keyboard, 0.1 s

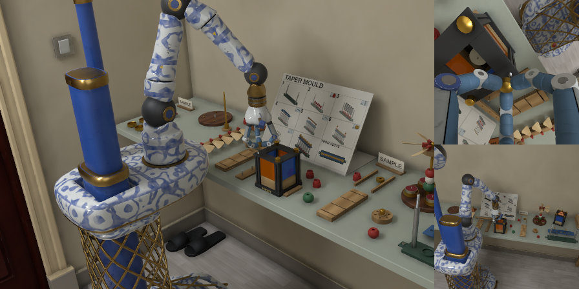R 83 735 1556, 0 100 0, -90 0 44, 13, tips 0 -15 132, 13 7 132, -12 6 132. Base. Camera 891, -3 42 91, 100 8 0

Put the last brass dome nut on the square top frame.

> a2 f4 w1 e1 x12
